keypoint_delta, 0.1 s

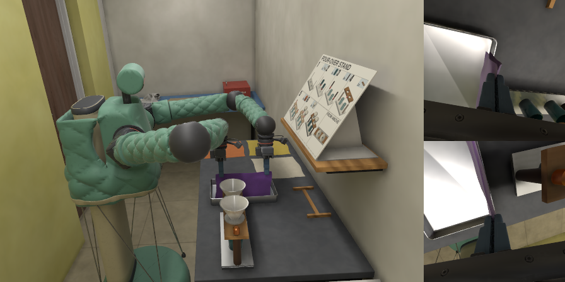R 6 652 1210, 0 98 -21, 1 -21 -98, 3. L 209 654 1214, 0 98 -21, 1 -21 -98, 2. Base. Camera 1626, -2 38 93, 100 6 0

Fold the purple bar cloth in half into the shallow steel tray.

R500500503499500504499498495 L500501502499500504499498495 B500500500
